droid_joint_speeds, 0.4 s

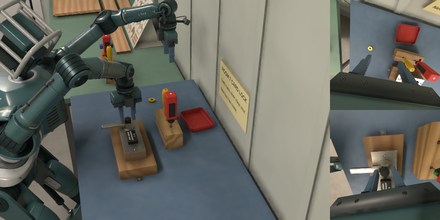R joints 137 -7 -125 92 -36 61 132, 379 69 970, 0 0 -100, 90 43 0, 35. L joints 122 40 -102 63 -72 108 -139, 532 321 1115, 0 0 -100, 31 -95 0, 74. Torso joints 322. Base. Camera 622 -1318 1932, -6 83 -55, 100 5 -2

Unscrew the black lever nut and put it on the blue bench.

[0.27, -0.21, -0.30, 0.02, 0.52, -0.20, 1.44, 0.69, 0.00, 0.00, 0.00, 0.00, 0.00, 0.00, 0.00, 0.33, 0.000, 0.000, 0.000, 0.000]
